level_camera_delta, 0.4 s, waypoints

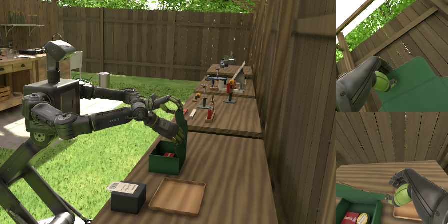R 53 485 1421, 27 72 63, 91 1 -41, 32, tips 15 24 124, 21 70 126, 4 71 125, -12 71 122, -28 73 109. L 74 421 1637, 83 48 -28, -47 87 10, 5, tips 16 -38 123, 21 -60 124, 4 -55 125, -13 -58 121, -28 -70 109. Base. Camera 1514, 1 25 97, 100 -5 0

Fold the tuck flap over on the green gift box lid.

R500500500500500500499t500500500i500500500m500499500r500500500l500500500 L479515505495500477495t500489497i499505499m501507497r500501500l500499500 B500500500
